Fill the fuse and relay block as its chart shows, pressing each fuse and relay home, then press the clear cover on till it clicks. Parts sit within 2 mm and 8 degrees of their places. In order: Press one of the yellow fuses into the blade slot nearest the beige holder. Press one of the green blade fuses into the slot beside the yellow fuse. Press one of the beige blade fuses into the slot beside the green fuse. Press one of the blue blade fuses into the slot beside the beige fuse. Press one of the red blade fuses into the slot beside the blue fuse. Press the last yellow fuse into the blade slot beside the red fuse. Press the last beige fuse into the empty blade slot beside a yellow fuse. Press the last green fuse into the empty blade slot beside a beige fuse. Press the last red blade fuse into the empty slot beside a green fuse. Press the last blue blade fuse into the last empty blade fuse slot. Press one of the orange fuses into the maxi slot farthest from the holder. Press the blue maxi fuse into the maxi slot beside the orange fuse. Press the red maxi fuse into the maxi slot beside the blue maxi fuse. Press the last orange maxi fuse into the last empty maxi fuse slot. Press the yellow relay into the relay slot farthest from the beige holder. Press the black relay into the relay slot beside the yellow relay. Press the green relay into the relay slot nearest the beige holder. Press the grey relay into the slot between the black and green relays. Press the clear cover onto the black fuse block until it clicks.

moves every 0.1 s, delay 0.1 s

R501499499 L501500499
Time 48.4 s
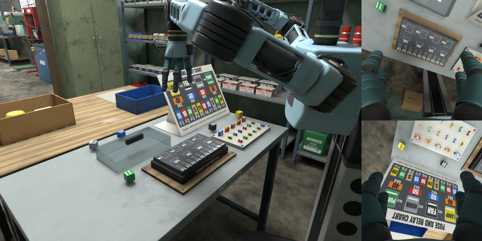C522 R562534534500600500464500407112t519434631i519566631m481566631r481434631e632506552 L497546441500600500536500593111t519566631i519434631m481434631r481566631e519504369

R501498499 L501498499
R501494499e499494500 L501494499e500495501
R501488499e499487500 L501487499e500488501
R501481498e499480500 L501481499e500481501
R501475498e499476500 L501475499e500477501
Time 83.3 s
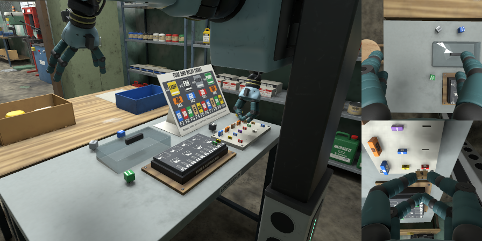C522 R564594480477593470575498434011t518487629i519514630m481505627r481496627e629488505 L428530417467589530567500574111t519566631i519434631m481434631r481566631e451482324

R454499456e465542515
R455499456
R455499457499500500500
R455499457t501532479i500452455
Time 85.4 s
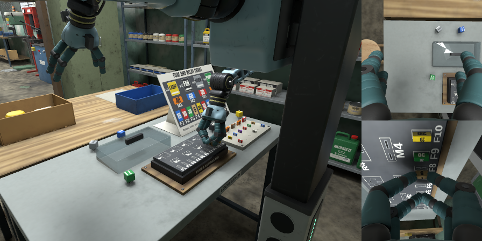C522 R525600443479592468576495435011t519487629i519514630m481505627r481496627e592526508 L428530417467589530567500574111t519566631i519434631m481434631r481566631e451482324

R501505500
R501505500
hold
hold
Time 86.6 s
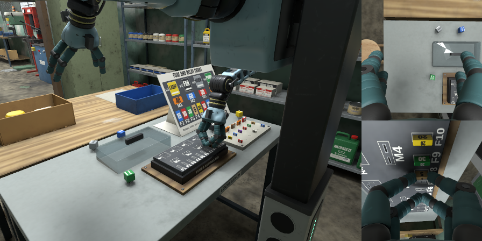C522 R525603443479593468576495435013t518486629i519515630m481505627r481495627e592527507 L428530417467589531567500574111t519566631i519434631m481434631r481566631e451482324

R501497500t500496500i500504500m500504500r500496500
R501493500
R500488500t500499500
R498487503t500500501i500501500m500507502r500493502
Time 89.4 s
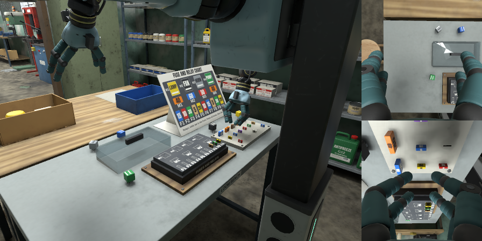C522 R556598486474592471574500433027t519479631i519522631m481521631r481479631e625494508 L428530417467589531567500574111t519566631i519434631m481434631r481566631e451482324

R504527503
R502517500
hold
hold
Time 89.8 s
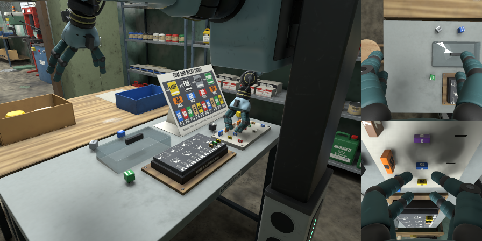C522 R558608488474592472574500433027t519479631i519522631m481521631r481479631e622499509 L428530417467589530567500574111t519566631i519434631m481434631r481566631e451482324

R501500499
hold
R501501500
R501506500
R501512500
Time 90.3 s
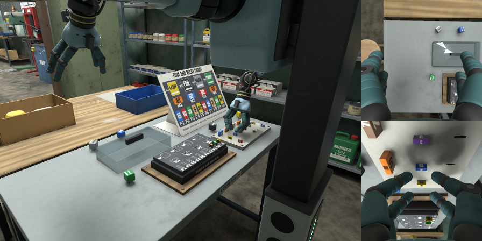C522 R558608488474593472574501433027t519479631i519522631m481521631r481479631e622499509 L428530417467589530567500574111t519566631i519434631m481434631r481566631e451482324

R500512499
R500509500
hold
hold
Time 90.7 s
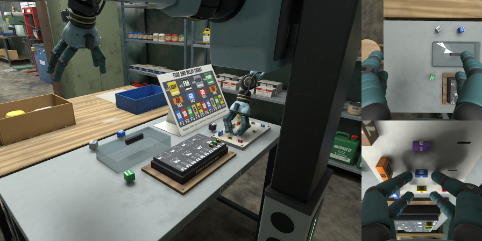C522 R558612488474592472574500433027t519479631i519522631m481521631r481479631e621502509 L428530417467589530567500574111t519566631i519434631m481434631r481566631e451482324

hold
Rt500506500i500495500m500495500r500506500
Rt500504499i500495499m500495499r500506499
Rt500516494i500476490m500476490r500524490
Rt500504500i500496500m500496500r500505500
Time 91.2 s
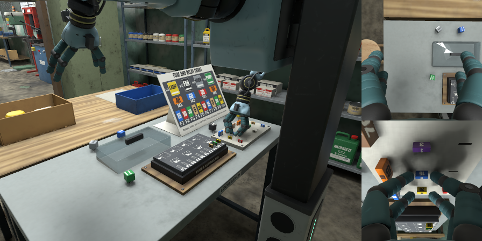C522 R558612488474593472574501433023t519481631i519520631m481519631r481481631e621502509 L428530417467589530567500574111t519566631i519434631m481434631r481566631e451482324

Rt500497502i500503502m500499502r500501502
Rt500503499i500494498m500500501r500501501
Rt500519490i500470483m500475485r500524485
Rt500533479i500454464m500458464r500542464
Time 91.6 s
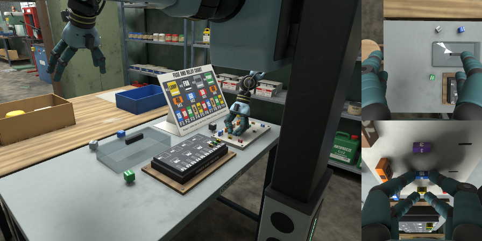C522 R558612488474593472574501433017t519484631i519517631m481511630r481490630e621502509 L428530417467589530567500574111t519566631i519434631m481434631r481566631e451482324

R501498499t500535477i500453459m500460462r500540461
R501489499i500452458m500461462
R500477499t500533478
R496464495i500452457
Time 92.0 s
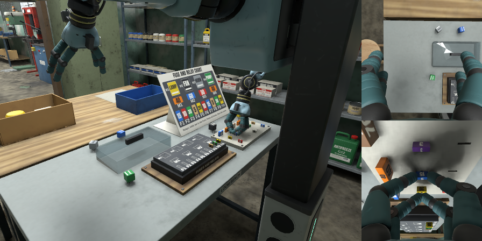C522 R558611488474593472574500433012t519487629i519515630m481505627r481496627e621501509 L428530417467589530567500574111t519566631i519434631m481434631r481566631e451482324

R492456488
R482461476499500499500
R474472464
R466485456499499499500e480521509
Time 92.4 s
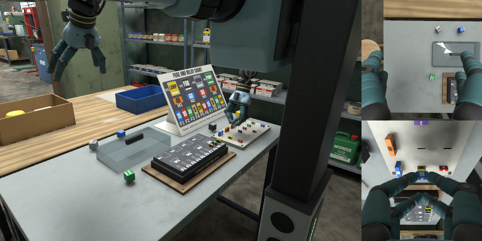C522 R556598485475593473574500433011t519487629i519515630m481505627r481496627e625494508 L428530417467589530567500574111t519566631i519434631m481434631r481566631e451482324

R464493452499499499500e471530511
R463498451498499499500e464536510
R464499450e461539506
R465499450498499499500e458540502
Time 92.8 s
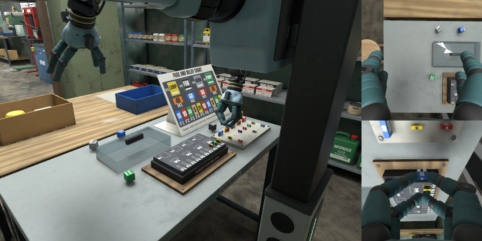C522 R543594469477593471575498434011t519487629i519515630m481505627r481496627e616504512 L428530417467589530567500574111t519566631i519434631m481434631r481566631e451482324

R465499451e455540498
R465499452
R466500454499500500500
R472503462
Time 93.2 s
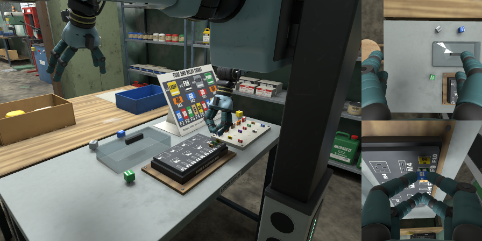C522 R530594451478593469575496434011t519487629i519515630m481505627r481496627e600518511 L428530417467589530567500574111t519566631i519434631m481434631r481566631e451483324

R479507471
R488513482500500500500
R495516491
R499512497
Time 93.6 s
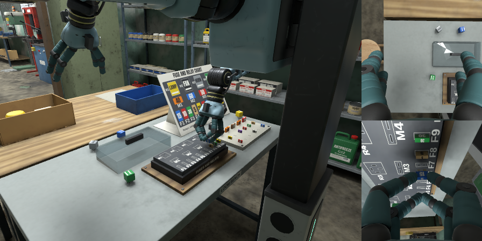C522 R521596440479592469575495434011t519487629i519515630m481505627r481496627e589528507 L428530416467589530567500574111t519566631i519434631m481434631r481566631e451483324

hold
R501501500
hold
hold
R502501500
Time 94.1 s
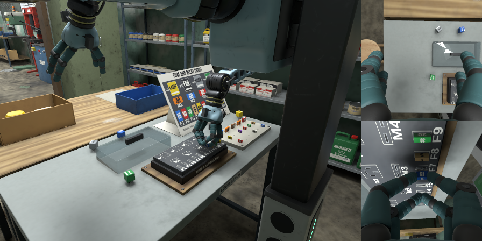C522 R521600439479593469575495434011t519487629i519515630m481505627r481496627e588530506 L428530417467589530567500574111t519566631i519434631m481434631r481566631e451483324

R502503500
R501504500
R500504499
R500504499
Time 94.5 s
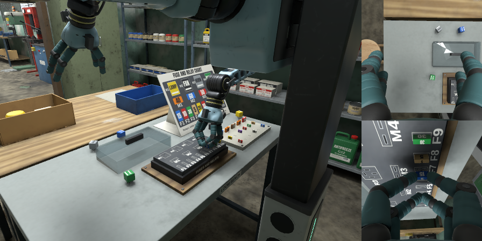C522 R521601439479592469575495434011t519487629i519515630m481505627r481496627e588530505 L428530417467589530567500574111t519566631i519434631m481434631r481566631e451483324

R501504499
R501505500
R501505500
hold
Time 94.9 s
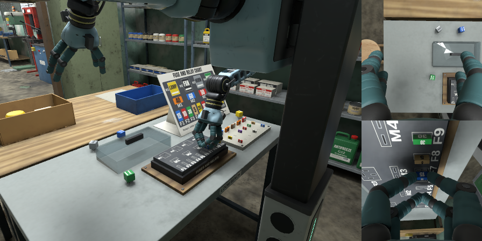C522 R521601439479593469575495434011t519487629i519515630m481505627r481496627e588530505 L428530417467589531567500574111t519566631i519434631m481434631r481566631e451483324

hold
R501503500
Rt500532480i500452456
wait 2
R501505500
R501507500t500526486i500459470m500468474r500532473
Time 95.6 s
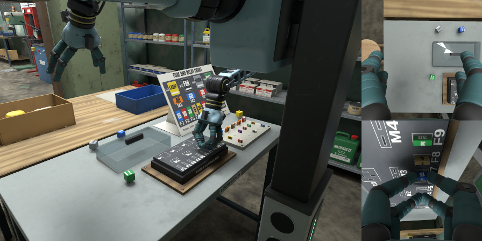C522 R521602439479593469575495434011t518487629i519515630m481505627r481496627e588530505 L428530417467589531567500574111t519566631i519434631m481434631r481566631e451483324

R501506500t500509496i500484493m500487493r500513493
R501502499t500499500i500501500m500501500r500499500
R501500500t500497500i500503500m500503500r500497500
R501498500t500495501i500504500m500504500r500496500e498497502
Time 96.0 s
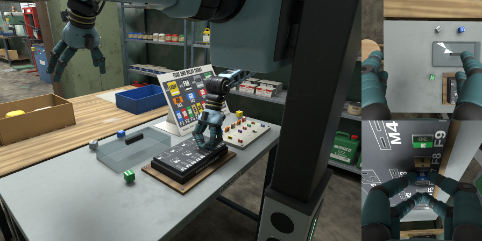C522 R521603439479593469575495434014t518486629i519516630m481506628r481494628e588531505 L428530417467589531567500574111t519566631i519434631m481434631r481566631e451483324

R501493500
R500487500t500497500
R498486502t500501500m500506501r500494501
R495489506t500499501m500508502r500491502
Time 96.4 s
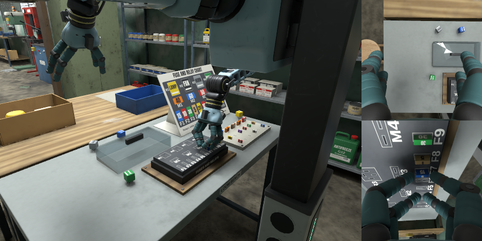C522 R521601439479593469575495434022t518482629i519520630m481509628r481491628e587530505 L428530417467589530567500574111t519566631i519434631m481434631r481566631e451482324

R492494508t500498502i500501501m500509503r500490503
R491499508t500497501m500507502
R493504506t500498501m500505502r500495502
R497508504
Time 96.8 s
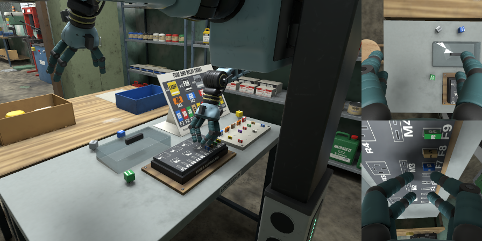C522 R518598441479593469575495434024t518480631i519521630m481517630r481483630e586528507 L428530417467589531567500574111t519566631i519434631m481434631r481566631e451482324

R500509501m500502500r500498500
R501509500m500502500
Ri500501501m500501500
R501506501
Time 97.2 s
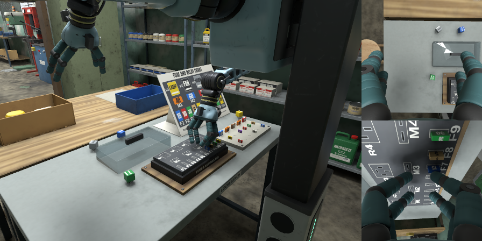C522 R517600442479592468575495434025t518479631i519520630m481521631r481479631e586529506 L428530416467589531567500574111t519566631i519434631m481434631r481566631e451482324

R502495502i500503502
R505485504
R519480512i500503502
R534483522501500502500i500500501e537473515
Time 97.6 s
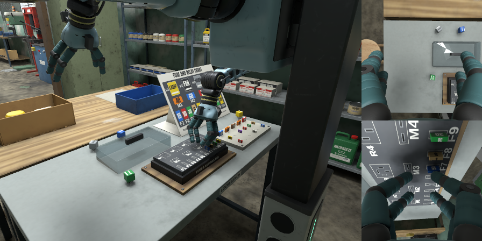C522 R517598443479593469575494434027t518479631i519522631m481521631r481479631e586528507 L427530417467589530567500574111t519566631i519434631m481434631r481566631e451482324

R547491529i500499500e548466514
R551496532501500502500
R552499533
R551500534501501501500
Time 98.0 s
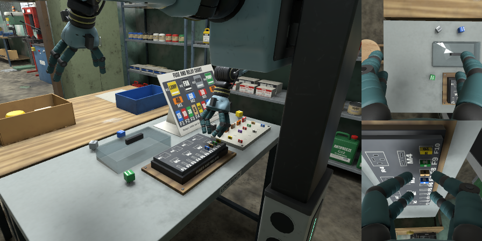C522 R531594452477592470575497434027t518479631i519522632m481521631r481479631e602517511 L428530416467589531567500574111t519566631i519434631m481434631r481566631e451482323

R550501533501501501500
R550503532501501501500
R544508528
R537515524501501501500
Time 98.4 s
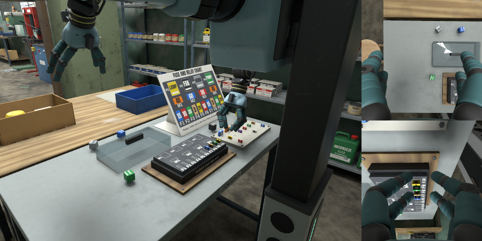C522 R549594464475592471575499433027t518479631i519522631m481521631r481479631e620502510 L428530417467589531567500574111t519566631i519434631m481434631r481566631e451482324

R526523517
R517527511501500500500
R509528505
R505525502
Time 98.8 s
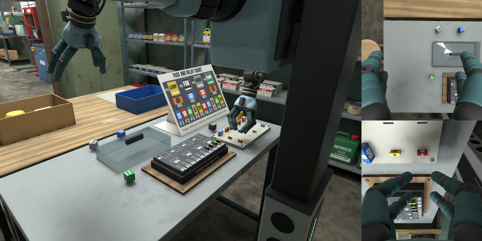C522 R559601471474592472574500433027t518479631i519522631m481521631r481479631e624498508 L428530417467589530567500574111t519566631i519434631m481434631r481566631e451482324

R502517500
hold
hold
hold
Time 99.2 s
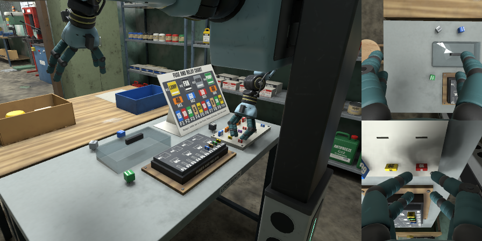C522 R560608472474592472574500433027t518479631i519522631m481521631r481479631e622502508 L428530417467589530567500574111t519566631i519434631m481434631r481566631e451482324

R501506499
R501511499
R501512499
R501508499
